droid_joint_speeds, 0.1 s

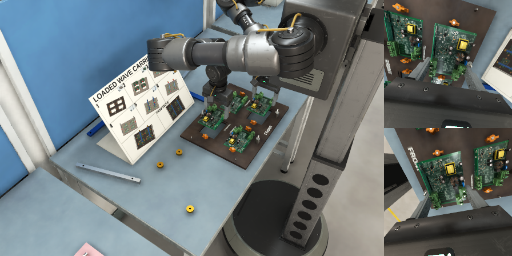R joints 72 -10 -129 131 -74 -37 -33, 199 -80 81, 0 0 -100, 100 -9 0, 79. L joints 75 8 -116 114 -70 -24 99, 339 82 82, 0 0 -100, 99 -10 0, 79. Torso joints 920. Base. Camera -65 1007 1049, 34 -60 -73, -88 -48 -1

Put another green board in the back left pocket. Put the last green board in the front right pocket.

[-0.24, 0.11, -0.09, -0.33, 0.15, -0.15, -0.41, 0.37, -0.21, 0.01, -0.08, -0.26, 0.16, -0.13, -0.27, 0.37, 0.001, 0.000, 0.000, 0.00]
